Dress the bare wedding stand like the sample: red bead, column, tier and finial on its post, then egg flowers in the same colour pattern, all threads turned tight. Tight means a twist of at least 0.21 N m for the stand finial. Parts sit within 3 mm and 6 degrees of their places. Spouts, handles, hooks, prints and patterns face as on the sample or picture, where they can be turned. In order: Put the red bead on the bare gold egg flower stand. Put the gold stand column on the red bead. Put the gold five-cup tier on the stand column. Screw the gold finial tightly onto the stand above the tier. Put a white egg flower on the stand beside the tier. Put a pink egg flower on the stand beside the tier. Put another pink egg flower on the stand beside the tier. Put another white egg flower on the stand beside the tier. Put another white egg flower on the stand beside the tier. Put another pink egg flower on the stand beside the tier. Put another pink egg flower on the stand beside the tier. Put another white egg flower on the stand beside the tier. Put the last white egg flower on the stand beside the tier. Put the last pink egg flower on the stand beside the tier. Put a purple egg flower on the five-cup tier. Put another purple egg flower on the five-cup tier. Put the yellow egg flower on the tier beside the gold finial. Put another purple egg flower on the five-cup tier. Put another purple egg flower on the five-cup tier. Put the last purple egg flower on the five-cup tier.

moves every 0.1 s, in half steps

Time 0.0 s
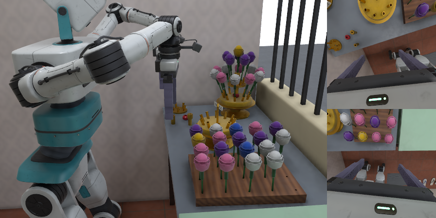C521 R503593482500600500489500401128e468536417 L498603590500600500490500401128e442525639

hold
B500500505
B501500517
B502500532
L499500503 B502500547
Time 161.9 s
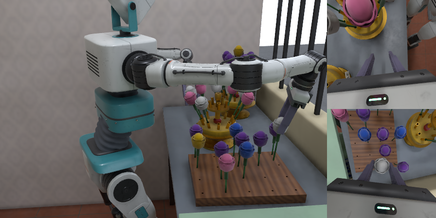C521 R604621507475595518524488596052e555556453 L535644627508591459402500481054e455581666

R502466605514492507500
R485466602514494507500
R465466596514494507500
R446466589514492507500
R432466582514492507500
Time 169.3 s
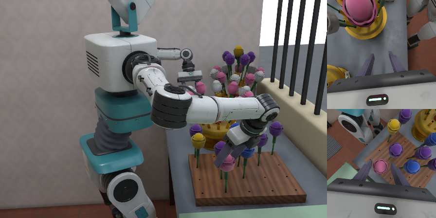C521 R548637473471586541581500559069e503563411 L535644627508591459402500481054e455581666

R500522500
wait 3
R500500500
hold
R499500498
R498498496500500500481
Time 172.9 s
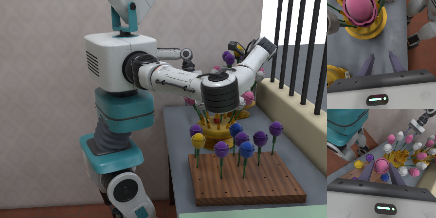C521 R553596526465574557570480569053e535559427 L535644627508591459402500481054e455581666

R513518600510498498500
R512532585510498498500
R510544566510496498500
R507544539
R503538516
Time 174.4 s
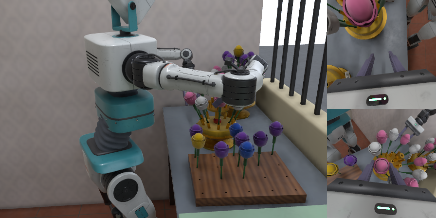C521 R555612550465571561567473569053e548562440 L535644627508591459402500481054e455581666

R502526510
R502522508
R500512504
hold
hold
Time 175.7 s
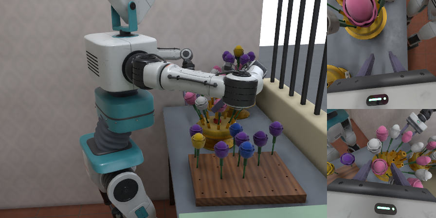C521 R555616552465570562567473569070e549564442 L535644627508591459402500481054e455581666

R499486494
R499468487
R499452483
R494442478497500499500
R474444472491500500500
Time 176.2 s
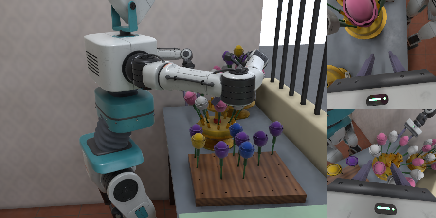C521 R555607548465571561567473569070e546561439 L535644627508591459402500481054e455581666

R450456468483500501500
R430484464479498503500
R417512459479498503500
R416534455479500503500
R424550458479500503500e483500482
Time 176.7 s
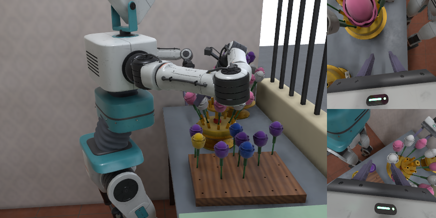C521 R533606536464581546568489573070e541558433 L535644627508591459402500481054e455581666

R449572471479498503500e500504500
R475588485478498501500e518510516
R490590493485500500500e519512522
R497582497491500500500e516514517
R501574497496500500500
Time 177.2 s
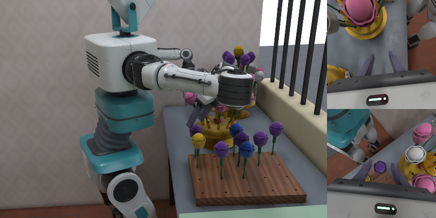C521 R528629533463587534567500574070e544561436 L535644627508591459402500481054e455581666

R501566497
R502552499
R500538500
R500520500
hold
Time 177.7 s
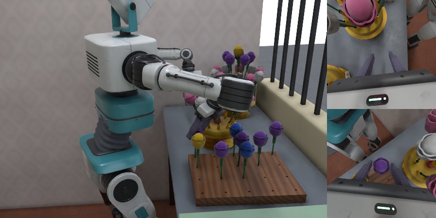C521 R528640533463587534568500574070e545565437 L535644627508591459402500481054e455581666

hold
hold
hold
R500500500500500500480
hold
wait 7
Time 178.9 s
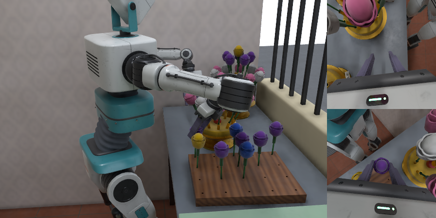C521 R528640533463587534568500574052e545565437 L535644627508591459402500481054e455581666

hold
hold
R500500500500500500496
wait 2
R500482500
R502464499
R502444499
R500426500497498499500
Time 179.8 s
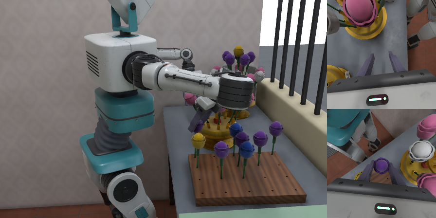C521 R528630533464587534568500574052e544563436 L535644627508591459402500481054e455581666

R500412500
R500402500497500499500
R500396500497500497500
R500396500495500498500e509460514
R500398500496500500500e508456518
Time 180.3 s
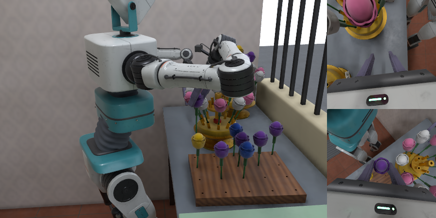C521 R529602532466589530568501574052e545554438 L535644627508591459402500481054e455581666

R501398502496500500500
R502400510495498498500
R508402523495498498500
R512410541496500495500
R518422558496500495500
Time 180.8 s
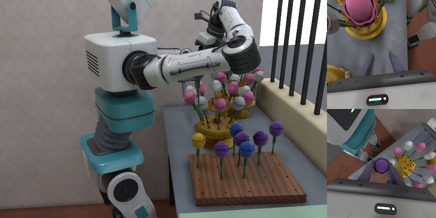C521 R530578537468591526567502574052e550541449 L535644627508591459402500481054e455581666

R522442576494500496500
R525460588495500498500
R528480595497500497500e513462595
R529494597497502495500
R530502599497502495500
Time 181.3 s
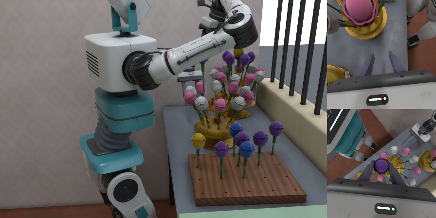C521 R538568564471594520567505574052e556530476 L535644627508591459402500481054e455581666

R531504600498500496500
R531506600498500496500
R530508599498502496500
R530514599497502495500
R529524592497500495500
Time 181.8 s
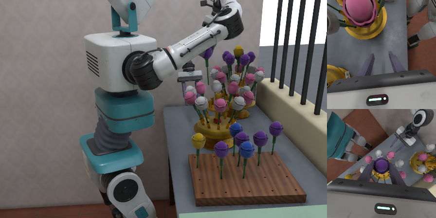C521 R546570591473595516567506574052e553528506 L535644627508591459402500481054e455581666

R521550565497500495500
R514570535
R511564510499500498500
R506544499499500498500
R501522497
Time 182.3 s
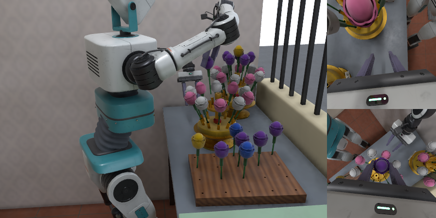C521 R548584598476596515567506574052e552534516 L535644627508591459402500481054e455581666

hold
R502500499
hold
hold
R503508497499500498500
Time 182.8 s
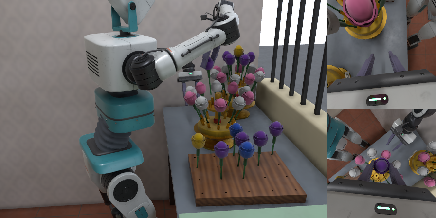C521 R548585598476596515568506574052e552534515 L535644627508591459402500481054e455581666

R505514496
R505518496
R505522496
R504526494
R502528495
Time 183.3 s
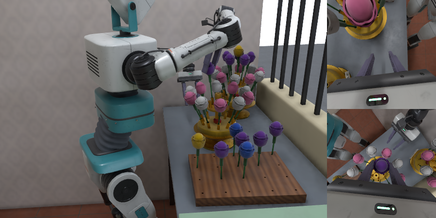C521 R550591596476596514568506574052e554536513 L535644627508591459402500481054e455581666

R502526495
R503522497
R503514497
hold
hold
hold
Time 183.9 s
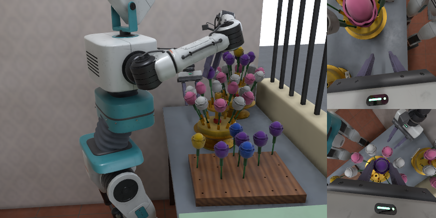C521 R550595596476596515568505573052e555538512 L535644627508591459402500481054e455581666

R500500500497500499517
hold
R500500500500500500500
hold
hold
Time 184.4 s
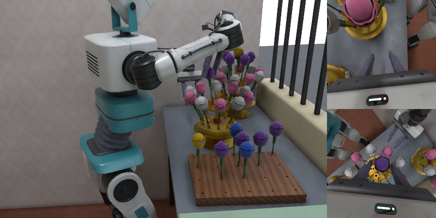C521 R550595596477596514568506573069e555538512 L535644627508591459402500481054e455581666

hold
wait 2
R497482503
R496464506
R501452502
R512454492503502501500
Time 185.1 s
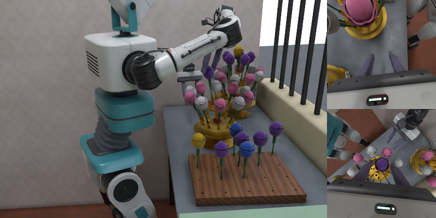C521 R550589596477596514568506573069e553535514 L535644628508591459402500481054e455581666

R536482468508508503500
R558516440510512507500
R570532428512512508500
R570534428512512508500
R569532431512512508500
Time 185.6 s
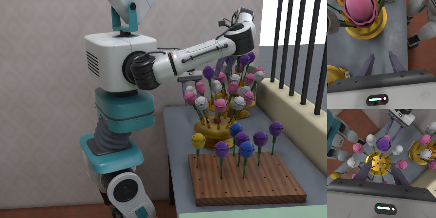C521 R563590583474593525574503568069e560541493 L535644627508591459402500481054e455581666

R569532431511512506500
R569532429511512506500
R569532429510512507500
R571530430510512507500
R571530430511512506500
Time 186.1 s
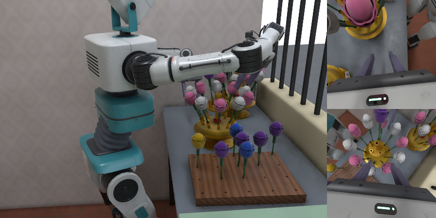C521 R584600562472588539582501558069e561550474 L535644627508591459402500481054e455581666

R569532431511512506500
R569532431511512506500
R571532430511512506500
R569534431511512506500
R560548439511512506500
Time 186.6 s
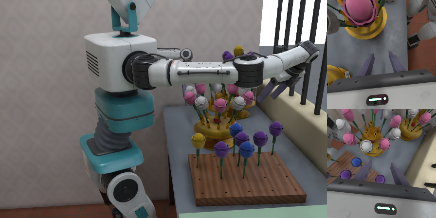C521 R604609542472580552588500548069e560559466 L535644627508591459402500481054e455581666

R548564451511514506500
R530578473509512505500
R512584492506508504500
R501580502503504501500
R499572503
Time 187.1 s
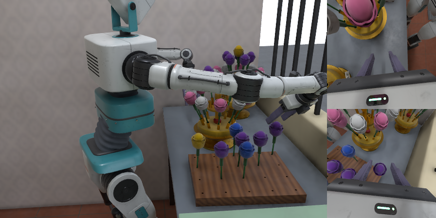C521 R611629535473575561591500540069e560570466 L535644628508591459402500481054e455581666

R500558500
R500542500500500500500
R502522499
hold
R500500500
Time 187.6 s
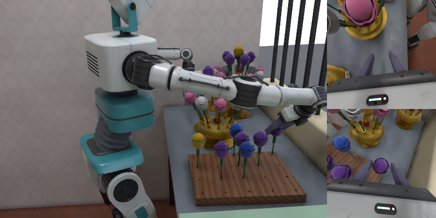C521 R611639535473574561591500540069e560575469 L535644627508591459402500481054e455581666

hold
hold
R498500501
R496500502500500500481
R498500501
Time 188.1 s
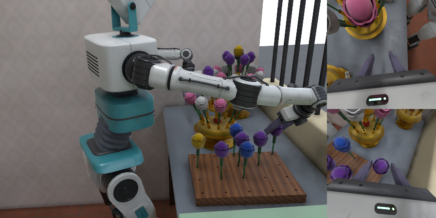C521 R610639536473574561592500540069e560575468 L535644627508591459402500481054e455581666

hold
hold
hold
R500500500500500500496
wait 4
R500482500
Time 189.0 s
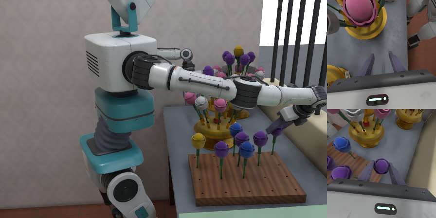C521 R610639536473574561592500540053e560575468 L535644627508591459402500481054e455581666

R500462500
R500440500
R500424500498500501500e501456488
R500406500
R500396500497500503500
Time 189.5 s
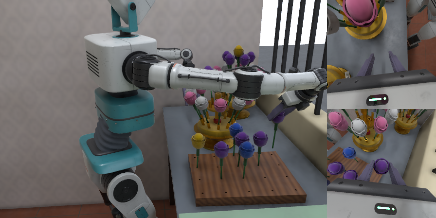C521 R610621536473575560592500540053e560565465 L535644627508591459402500481054e455581666

R499394498497500503500
R500394500497500503500
R498394501497500503500
R495394504496498502500
R491396513496498502500
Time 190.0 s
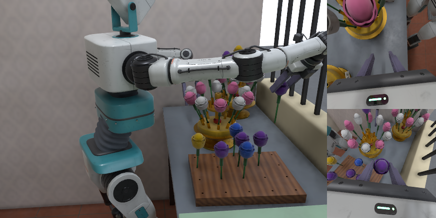C521 R610592536471576558592504540053e560552469 L535644627508591459402500481054e455581666

R485400525495500504500
R474412543495500504500
R463426559495500504500
R455446574
R448464583496500502500
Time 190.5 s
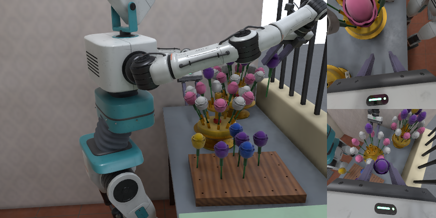C521 R602569549469578554591509540053e560541479 L535644628508591459402500481054e455581666

R445482587497500503500
R442496590497500503500
R445502591497500503500
R445502591
R442504590499500503500
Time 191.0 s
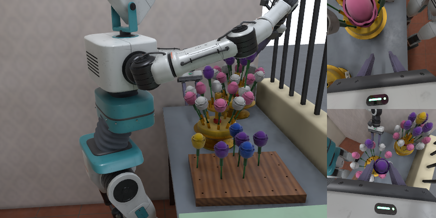C521 R586568574467579552591512539053e560539488 L535644627508591459402500481054e455581666

R443504588497500503500
R444508589496500502500
R449518585496500502500
R462546561497500503500
R478568534e506522508
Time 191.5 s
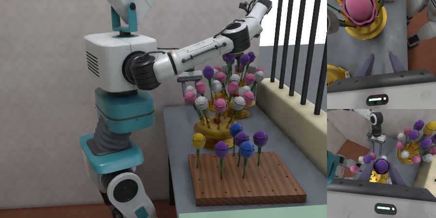C521 R572573596465580548591516539053e558540502 L535644628508591459402500481054e455581666

R492564510
R497544497500500500500
R498522496
hold
hold
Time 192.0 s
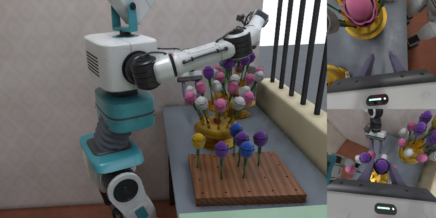C521 R571584598464580548591517539053e560543500 L535644627508591459402500481054e455581666

R498506496498500501500
R497516495497500499500
R497520495
R497520495
R497526495
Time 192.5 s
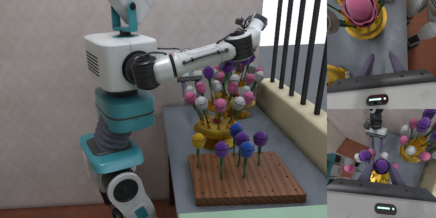C521 R570588597465581548591517539053e560545498 L535644627508591459402500481054e455581666

R497528495
R496526495
R497522497
R497514497
hold
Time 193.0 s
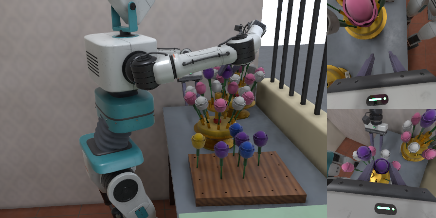C521 R569594595465581547591517539053e561548496 L535644627508591459402500481054e455581666

hold
hold
R500498500498500501517
hold
R500500500
R500500500
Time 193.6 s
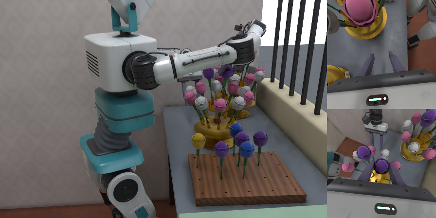C521 R569594596465581547591517539060e561547496 L535644627508591459402500481054e455581666

hold
hold
hold
hold
R502482504
R505462506
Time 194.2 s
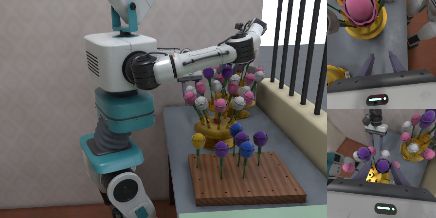C521 R570591596465581547591517539070e561547497 L535644627508591459402500481054e455581666

R506444508502498499500
R504432505502496499500
R494430483501486497500
R478440457502474495500
R466482432501474493500
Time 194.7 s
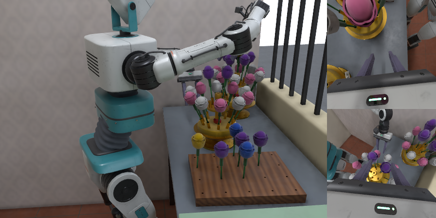C521 R567575591461581543585514551070e559540499 L535644628508591459402500481054e455581666

R457524416502476495500
R455546411503476497500
R455550411501478497500
R455550413500478496500
R455552411500478496500
